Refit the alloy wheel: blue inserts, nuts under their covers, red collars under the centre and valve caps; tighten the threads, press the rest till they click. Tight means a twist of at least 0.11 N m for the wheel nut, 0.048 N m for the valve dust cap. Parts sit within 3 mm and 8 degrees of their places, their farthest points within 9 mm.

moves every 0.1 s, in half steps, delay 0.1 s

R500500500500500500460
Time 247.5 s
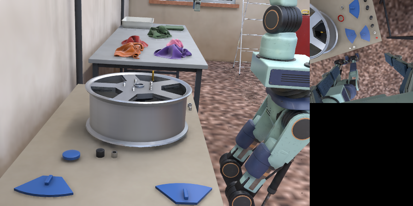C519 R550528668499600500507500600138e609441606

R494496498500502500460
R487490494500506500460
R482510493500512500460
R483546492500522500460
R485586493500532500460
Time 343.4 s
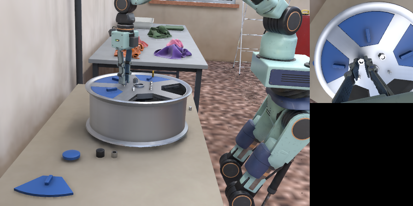C519 R474589574500600498562501578018e550485550

R499498504502620501500e500526472
R499498504500620500500
R499498504502620501500
R499498504502618501500
R499498504500618500500e499526479
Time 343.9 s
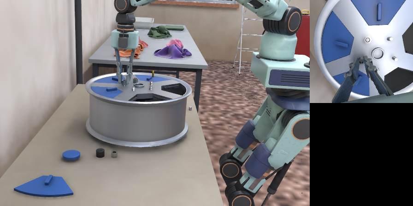C519 R474590574500600498598500478018e551491544

R499498504500616500500
R499498504503594500500
R499496504503564500500
R499496504500534500500
R499496504500512500500
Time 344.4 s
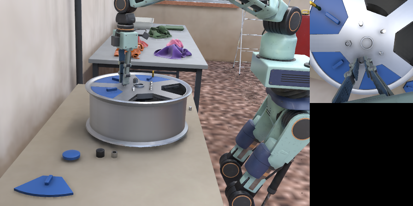C519 R474590574500600498550499413018e551496540

hold
hold
R499498504500476500512
R499498504500448500500e499496504
R499498504500420500500
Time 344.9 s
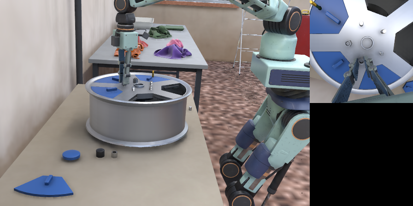C519 R474589575500600498557499418024e550496540

R501502498501400498500
R501500498500390500500
R500500500500390500500e501478518
R502500501500388500500
R500500497500386500500
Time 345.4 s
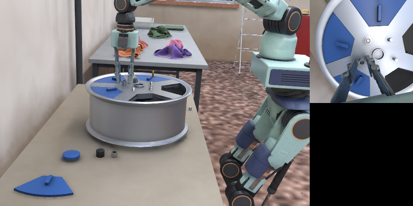C519 R474589575500600499600500499030e550491544

R500500500500388500500e499482520
R500500500500388500500
R501502498501388498500
R500500500500390500500
R500500500498390499500e498484524
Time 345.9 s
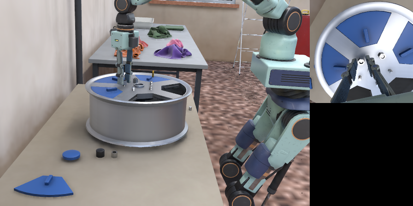C519 R474590575500600499550501587030e551485550

R500500500498390499500
R501502498500390500500
R500500500500390500500
R500500500500388500500e498488524
R498500499500390500500
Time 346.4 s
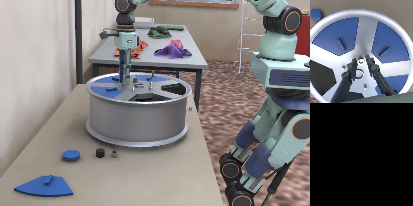C519 R474590575500600499459501591030e550480558

R501502498500390500500
R500500500500392500500
R500498500500410500500
R500500500500438500500e498496512
R500500500500468500500
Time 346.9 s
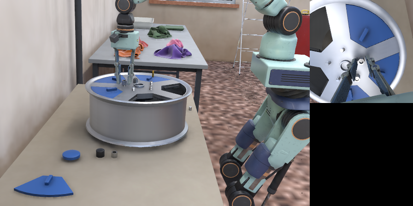C519 R474589575500600499401500512030e550477565

hold
hold
hold
R500500500500524500470
R500500500500550500500
R500500500500578500500
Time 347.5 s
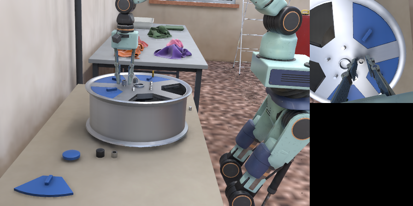C519 R474590575500600499400500510030e550477565

R500500500500600500500
R500500500500610500500e501514467
R500500500500612500500
R500500500500614500500
R499500502500612500500
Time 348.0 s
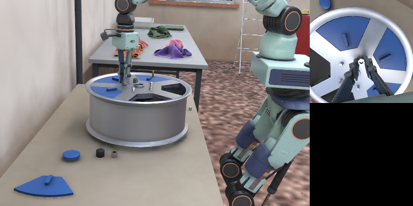C519 R474590574500600499446501584018e550480558

R499500502500614500500e501522467
R499500502502612501500
R500500500503612500500
R499500502500614500500
R499500502500612500500
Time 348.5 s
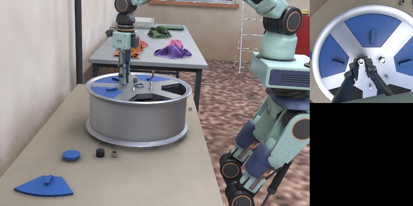C519 R474590574500600499547501588018e550485550

R499500502503614500500e500524472
R499500502502612501500
R499500502502614501500e500526474
R499500502500614500500
R499500502500612500500
